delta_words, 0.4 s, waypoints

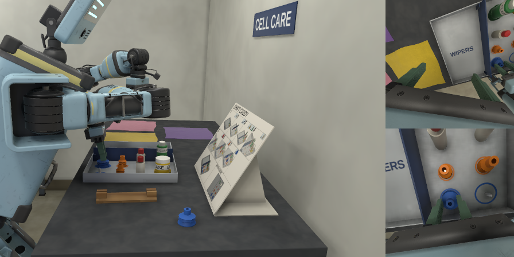R -317 414 1263, 21 98 3, 18 -1 -98, 33. L -227 255 1500, 0 100 -1, -40 -1 -92, 110. Base. Camera 462, 1 22 97, 100 -5 0

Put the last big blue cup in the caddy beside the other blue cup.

R up 21 ccw 1 open 2 L right 0 tipaway 0 B500500500
